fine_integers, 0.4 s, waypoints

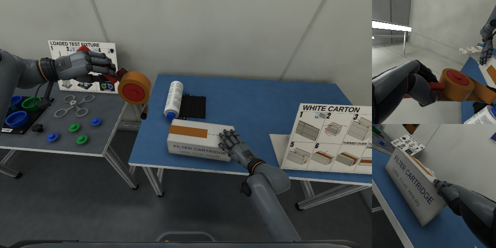R 447 -194 838, 37 13 -92, 86 32 39, 28, tips 58 103 74, 33 143 96, 6 153 101, -22 144 97. L 575 253 1157, 55 -56 -62, 8 77 -63, 16, tips 20 -30 123, 25 -62 124, 6 -62 123, -14 -60 121. Base. Head 0 52. Camera 124 1 1467, 62 0 -78, 0 -100 0
44736,-19359,83783,16366,23506,4704,2820,5786,10325,7397,3333,14278,9626,560,15312,10098,-2189,14435,9672,57468,25283,115687,-1571,24064,-8887,1572,1965,-3003,12305,2488,-6218,12450,560,-6231,12335,-1372,-5993,12122,0,0,0,10,9016

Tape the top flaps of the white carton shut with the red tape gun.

44223,-19494,82328,16617,23976,4004,1306,5810,10292,7398,3228,13437,10465,560,13708,11586,-2190,14151,9984,57565,25082,115678,-1600,24039,-8965,84,2165,-6403,10905,2287,-3897,11437,560,-5412,11939,-1372,-5393,11922,0,0,-1,10,9041
